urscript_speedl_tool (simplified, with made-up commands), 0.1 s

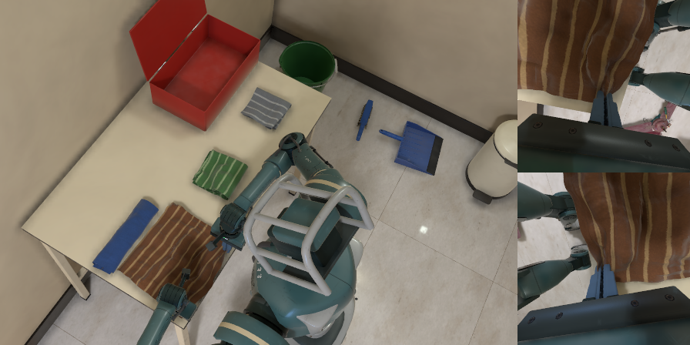R 20 1743 651, -5 99 -10, -88 0 48, 2. L -115 1743 451, 5 99 9, 86 0 -50, 3. Base. Camera 1758, 6 88 47, 100 -7 0

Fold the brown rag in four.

right: speedl(in_tool([0.051, -0.080, -0.022, 0.29, 0.02, 0.02]), a=5)
right: rq_move(243)
left: speedl(in_tool([-0.045, 0.088, -0.027, -0.25, 0.00, -0.01]), a=5)
left: rq_move(243)
set_base([0.000, 0.000, 0.00])
